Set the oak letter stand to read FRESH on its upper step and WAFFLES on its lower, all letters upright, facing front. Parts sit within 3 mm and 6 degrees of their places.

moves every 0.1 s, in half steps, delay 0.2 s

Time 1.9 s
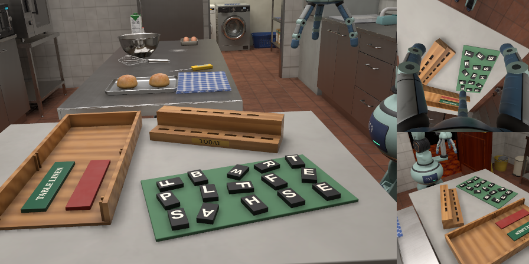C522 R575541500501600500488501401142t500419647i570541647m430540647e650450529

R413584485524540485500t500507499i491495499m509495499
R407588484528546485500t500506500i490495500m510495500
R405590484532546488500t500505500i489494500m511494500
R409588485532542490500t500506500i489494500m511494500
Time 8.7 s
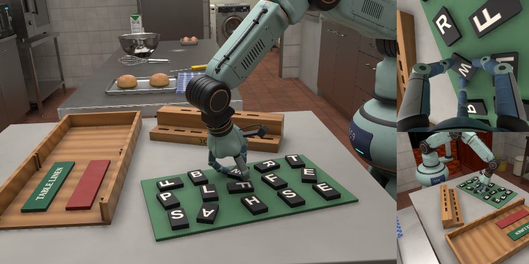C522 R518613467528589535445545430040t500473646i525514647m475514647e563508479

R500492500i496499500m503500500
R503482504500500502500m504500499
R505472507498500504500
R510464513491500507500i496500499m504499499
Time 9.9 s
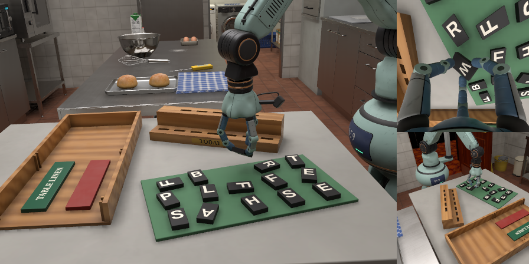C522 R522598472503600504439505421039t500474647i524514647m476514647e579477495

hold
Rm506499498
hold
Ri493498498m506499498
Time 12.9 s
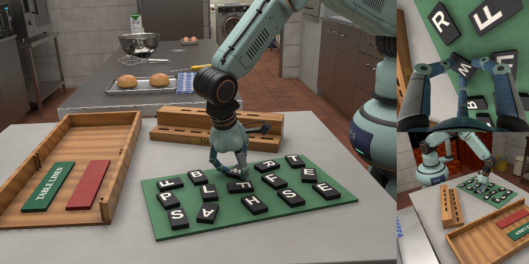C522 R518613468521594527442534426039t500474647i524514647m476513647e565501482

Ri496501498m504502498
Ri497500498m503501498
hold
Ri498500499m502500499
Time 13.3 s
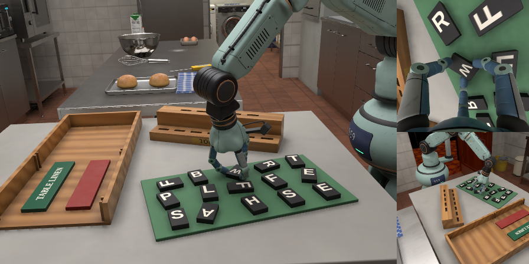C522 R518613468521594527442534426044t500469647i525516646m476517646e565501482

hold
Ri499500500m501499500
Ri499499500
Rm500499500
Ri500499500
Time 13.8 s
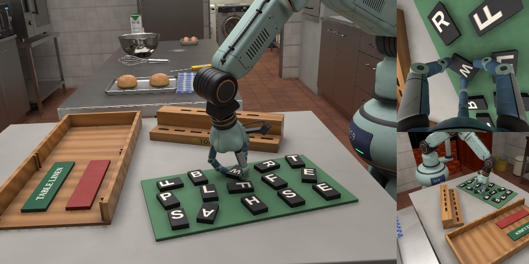C522 R518613468521594527442534426045t500469647i525517646m475517646e565501482

Ri500499501m500499500
Rm499500501
Ri500500501
Ri501500500m499500500
Rm499500500
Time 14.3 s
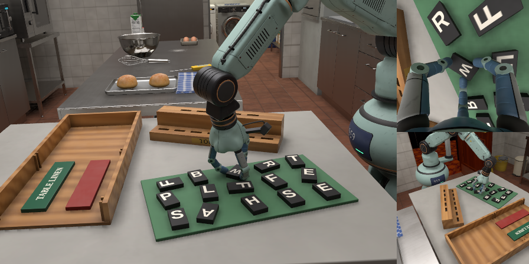C522 R518613468521594527442534426045t500469647i526516646m474516646e565501482

hold
Ri501500500
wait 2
R500494500
R500488500
R500480500
R500472500502500498500
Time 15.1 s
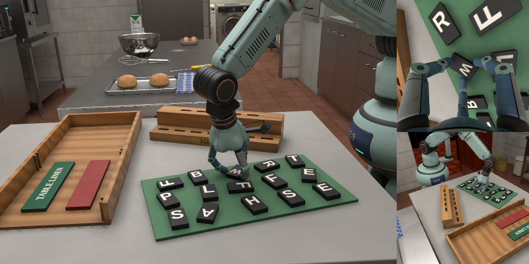C522 R518612468521594527442534426047t500469647i527516647m473516646e566500482

R500458498507500495500
R500454496513500490500
R500482496513500490500
R500516496511500491500
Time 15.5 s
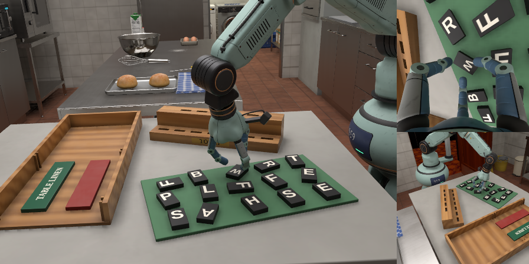C522 R518605467523593530443538427047t500469647i527516647m473516646e567498482

R500522498
R500514500
hold
hold
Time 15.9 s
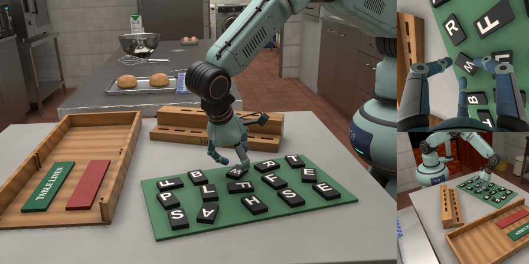C522 R518607467528589536445545430047t500469647i527515647m473516646e565504479

hold
R498512500500504500500
R496522501500506500500
R496530501500506500500
R498528500
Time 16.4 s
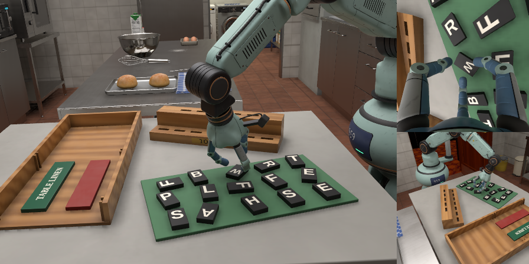C522 R518608467528589535444545431047t500469647i527515647m473516646e564506479

R500522500
R500514500
hold
hold
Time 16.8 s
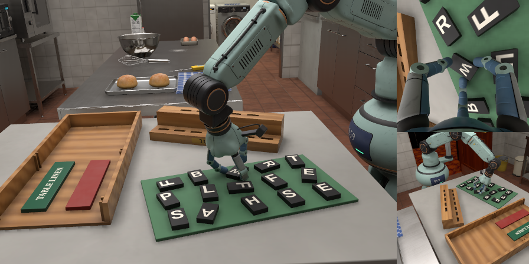C522 R518613467529589535443545432046t500469647i527515646m473515646e563509479

R502502502t500505500i496500501m503499501
R502500502i496499501
Rt500501500i498500500m501500500
Rt500500499i498500499m502500499
Rt500501500i498500500m502500500
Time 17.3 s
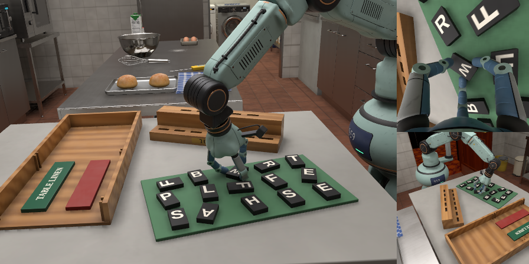C522 R518613467529589535443545432041t500473647i525513647m475514647e563509479

Rm503499500
R500496500i497500500
R500492500m504500500
R503480504
R507470507496500501500i496500499
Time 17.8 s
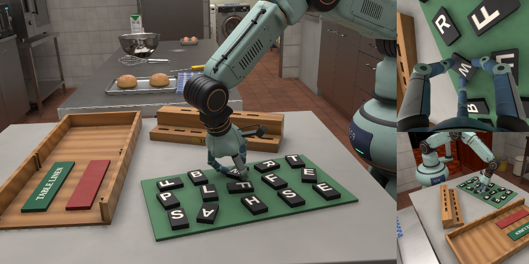C522 R518613467529589535443545432040t500474647i525514647m475513647e563508479

R511466511491500507500m504499499
R514464518484500512500
R516466520475500521500i496499499m505499499
R516470518466500528500
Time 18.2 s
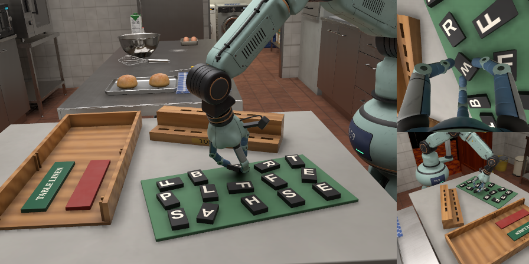C522 R519607469526592530441540430040t500474647i524514647m475514647e567497484

R514468516466500528500i495499499m505498498
R509466511471500525500
R503478506482500514500i495499499
Rm505499498
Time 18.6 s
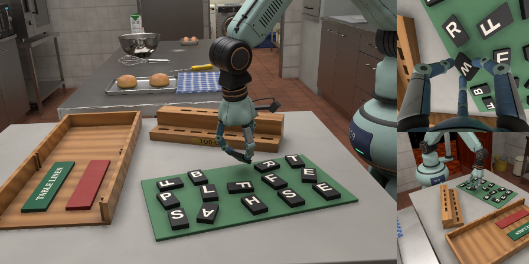C522 R522601472509599511437514424039t500474647i525514647m476514647e575482492

Ri494498498
hold
Rm505500499
Ri493499498
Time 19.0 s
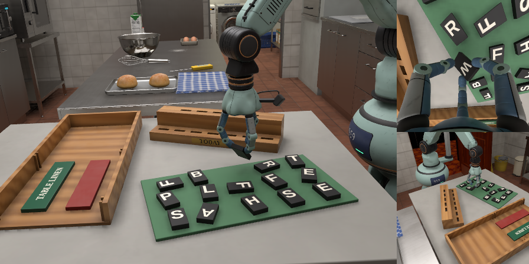C522 R522599472503600503436504423039t500474647i525514647m476513647e579477495

Rm506500498
Rm506500498
R500502500m507500498
R500514500498500502500
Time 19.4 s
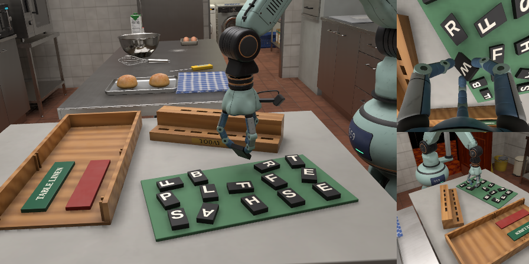C522 R522598472503600503436505423038t500474647i524513647m476513647e579477495

R500526502496500503500
R500530502496500503500i493499498
R500526502496500503500
R500520502i492499498
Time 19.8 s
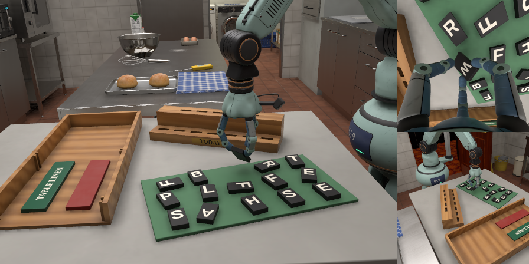C522 R522602473501600502436502423039t500474647i524513647m476513647e577478495

R498516500500500500500m508500498
R495514493507500495500
R492512487511500491500
R490512485513500490500
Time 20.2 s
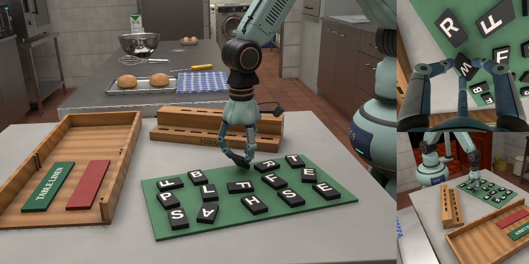C522 R521606473501600501436501423038t500474647i524513647m476514647e575481494

R489512489514500488500
R489512489514500488500
R489514489515500490500
R489514489515500490500i491498497m508499498
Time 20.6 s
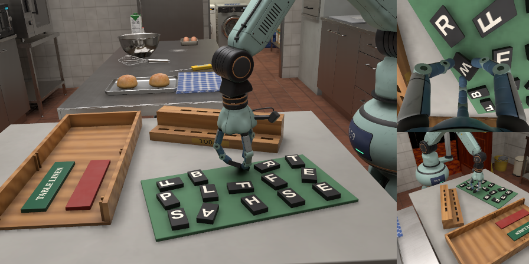C522 R519609470510599511437514424039t500474647i524513647m476514647e570489489

R493514491514500488500
R495512491511500489500m509499498
R495512493511500491500
R496508498509500495500i491499498
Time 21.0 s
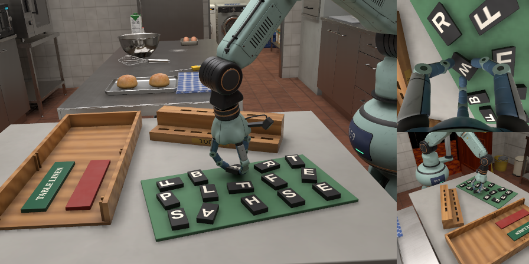C522 R518612468518596521439528426038t500474647i524513646m476514647e566497484

R498506498504500497500
R500502500502500498500
hold
Rm509498498
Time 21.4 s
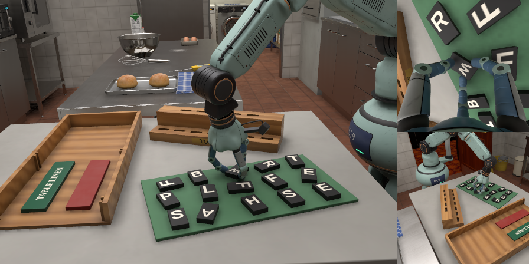C522 R517613468522594526440534428038t500474647i524513647m476514647e565501483

Ri490499497
Rt500495500i495502497m505501498
Rm504502498
Ri496503498m504502498
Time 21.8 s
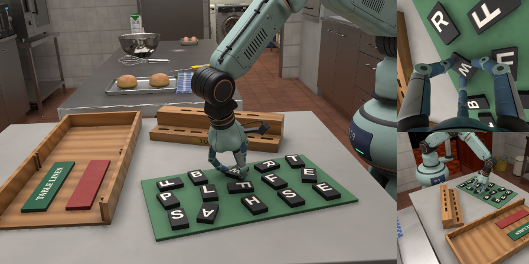C522 R517613468522594526440534428038t500474647i524513647m476513647e565501482

Ri497502499m503502498
Rt500499500
Ri498500499m502501499
Rm502500499
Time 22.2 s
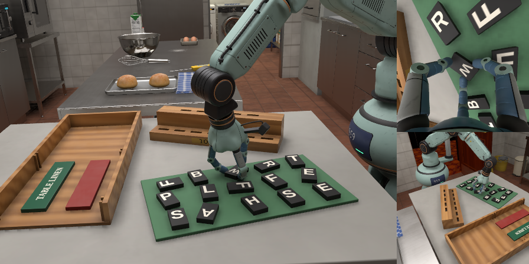C522 R517613468522594526440534428044t500469647i524517646m475516646e565501482

Ri499499500
Rm501500500
Ri500499500
Ri500499500m500499500
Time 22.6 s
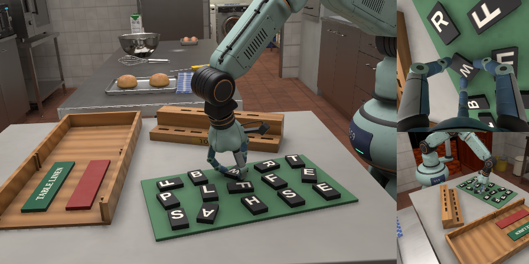C522 R517613468522594526440534428045t500468647i525516646m475516646e565501482

Rm500499500
hold
Ri501500500m499499500
hold
R500494500i502500501m499500501
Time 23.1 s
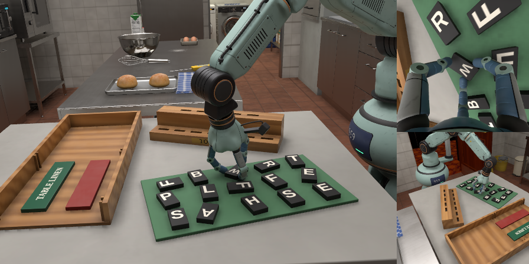C522 R517613468522594526440534428046t500468647i526516646m474516646e565501482

R500488500m499501501
R500482500
R500474498
R500460496507500495500
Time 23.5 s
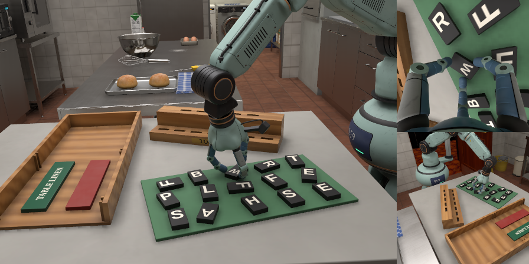C522 R517612468522594526440534428048t500468647i528516647m473516647e566500483

R500454496513500490500
R500480496513500490500
R500512498509500491500
R500522500505500495500
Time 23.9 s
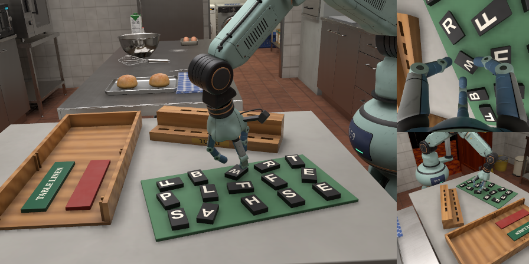C522 R517604467525592530441539430048t500468647i528516647m473516647e566499482

R500514500
R500504500
hold
hold
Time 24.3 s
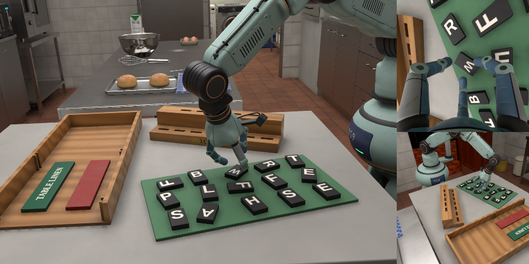C522 R518606467529589534443545431048t500468647i528516647m473516647e564504480

R498512500502506500500
R496524500502512498500
R496530501500510498500
R498528502
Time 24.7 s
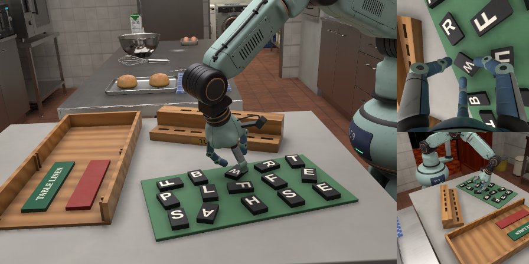C522 R517609467531589534440546434048t500468647i528516647m473516647e563507480

R500522500
R500514498
hold
hold
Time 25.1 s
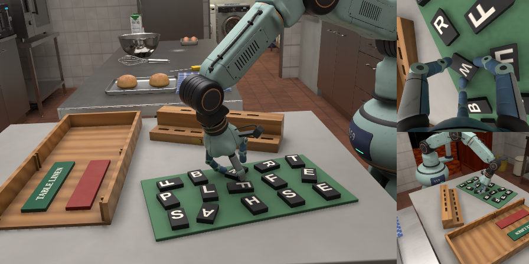C522 R517613467532589533439546435047t500468647i528515647m473515647e562510480

R502504500500500500500i500502500m500502500
Ri500503500
Rt500505500i496500500m504500500
R500502500t500502500i498501500m502500500
R500500502i498500500
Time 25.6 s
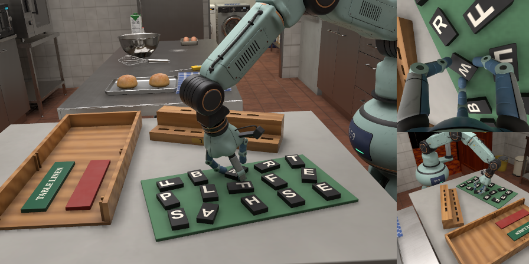C522 R517613467531589533439545435047t500468647i527514646m473514646e562510480

Rt500501500i498500500m502500500
hold
hold
R500498498
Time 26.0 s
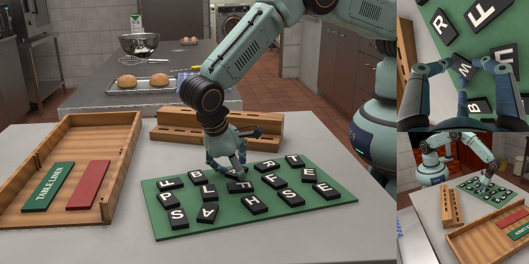C522 R517613467531589533439546435042t500472647i525514646m475514646e562510480

R500496498
R502492500
R503482504498500502500
R505470507498500504500
R511464511493500507500
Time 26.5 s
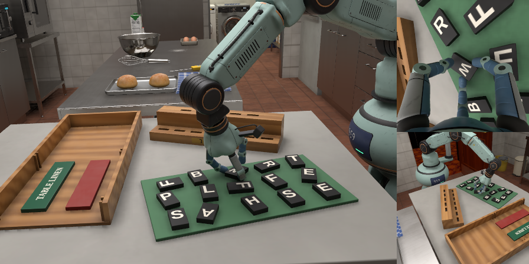C522 R517612467531589533439545435041t500472647i525514646m475514646e563508480

R516464516486500512500
R518466518475500521500
R518470518468500530500
R514468516468500530500
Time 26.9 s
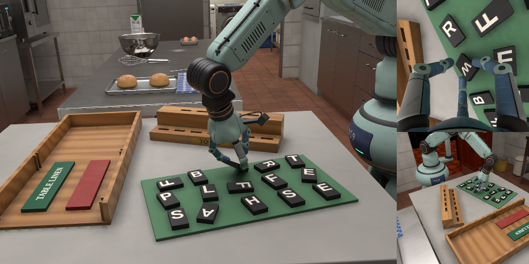C522 R519605469524594526436535432041t500472647i525514646m475514646e569493486

R511466511473500525500
R503478506484500514500
hold
hold
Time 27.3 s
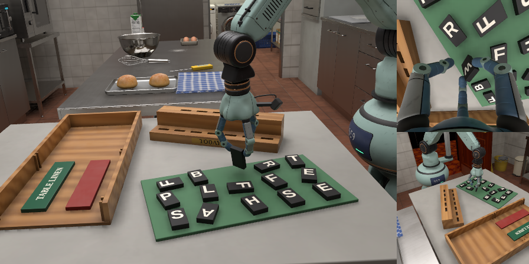C522 R522599472504600505432506427041t500472647i525514646m475514646e578477495

R500500498500500500500
hold
hold
hold
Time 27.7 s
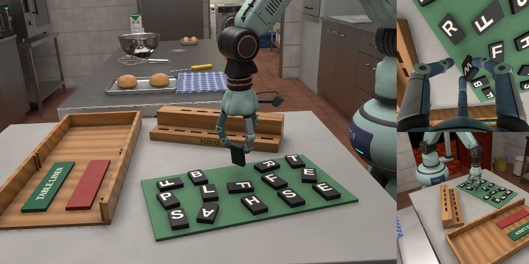C522 R522598472503600504431505427041t500472647i525514646m475514646e579477495

hold
hold
hold
R485494522500518502500t500503499i495497499m505497499
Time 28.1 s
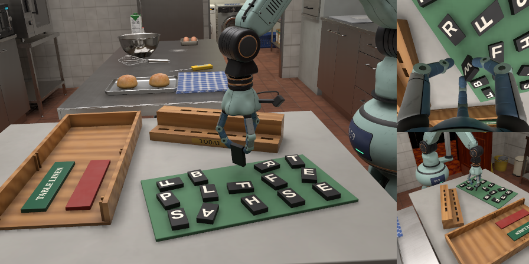C522 R522598472503600504431505427041t500472647i525514646m475514646e579477495

R468488544500538502500i494497498m506497498
R454486563500556502500t500504499i493497498m506497498
R447490570501570504500t500502499
R445492570501580506500
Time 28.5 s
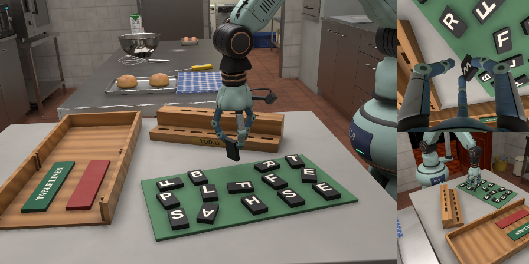C522 R516596480503600503415504447037t500475646i524512646m476512646e577478499

R445492568501586506500
R445490566501586504500
R446490564501588504500
R446492560501588506500
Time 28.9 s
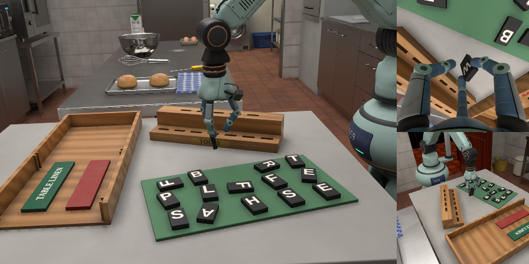C522 R504594495501600502400501506036t500476645i524512646m475512646e572481506

R446494560501586506500
R446494560499584506500
R442492561499588506500
R440492563499586506500
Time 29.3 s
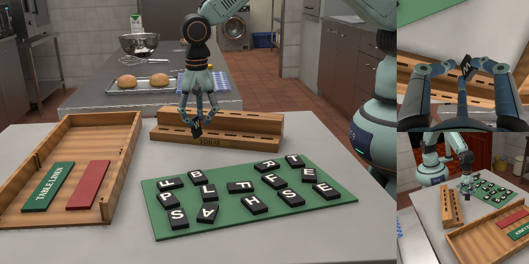C522 R492593508499600502425498566036t500476645i524512646m475512646e567486512

R439492567500586504500
R436492573498586504500
R432494578497584506500
R434498574497574506500
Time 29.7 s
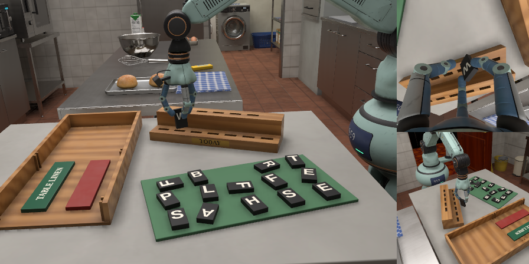C522 R478591523498600502481498598036t500476645i524512646m475512646e560495519

R443502567500562504500
R457512551500544504500
R471518535500528504500
R486516516500516502500
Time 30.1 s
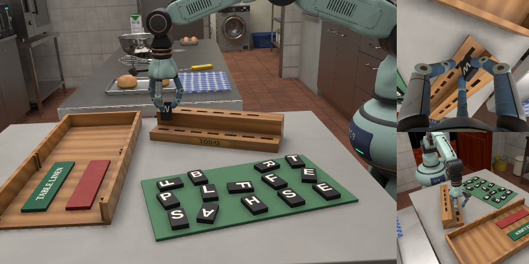C522 R467591536496600502524499597036t500476645i524512646m475512646e554507525

R495510505
R500506500
R500502500
hold
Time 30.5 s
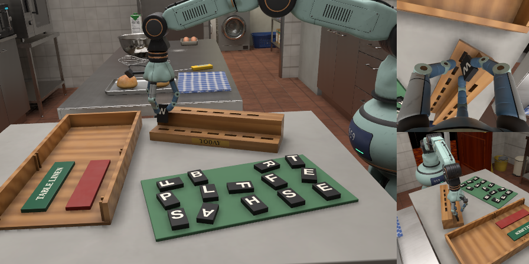C522 R464594539496600501534500594036t500476645i524512646m475512646e552515528

hold
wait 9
R503510494501500506500
R505518489502502512500
R509516493496500514500
